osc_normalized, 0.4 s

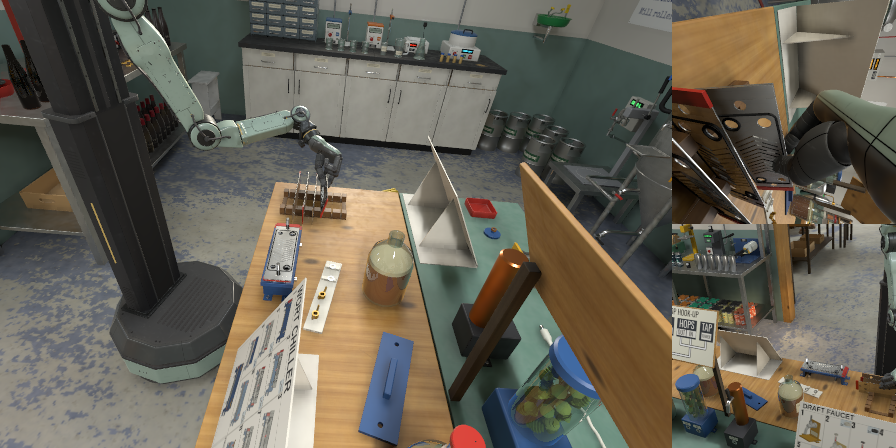R 597 205 114, 17 -74 -65, 97 26 -3, 0, tips 18 48 148, 22 63 150, 8 53 78, -13 50 70. Base. Camera 870 -845 757, -16 78 -61, 96 27 9

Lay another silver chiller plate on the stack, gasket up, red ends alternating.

[0.220, -0.359, 0.222, -0.081, 0.387, -0.019, 1.00, 0.000, 0.000, 0.000, 0.000, 0.000, 0.000, 0.001, 0.003, -0.007, 0.000, 0.003, -0.006, 0.000, 0.000, 0.000]
